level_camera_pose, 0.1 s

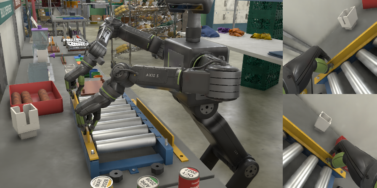R -289 424 1221, -6 100 -3, -90 -7 -43, 0, tips 16 38 124, 17 53 125, 6 45 63, -10 43 56, -22 41 51. L -173 422 870, -8 100 -1, 98 8 18, 0, tips 15 -40 124, 16 -55 126, 6 -45 63, -10 -42 56, -22 -42 51. Base. Camera 1457, 0 32 95, 100 0 0
R428606555494600497410493457000t500500500i500500500m500500500r500500500l500500500 L457606467492600499598508518000t500500500i500500500m500500500r500500500l500500500 B500500500

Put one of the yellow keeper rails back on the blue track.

R428607555494600497410493456000t505539477i508463475l501499500 L457606468492600499598508518000t505460477i509540474l501501500
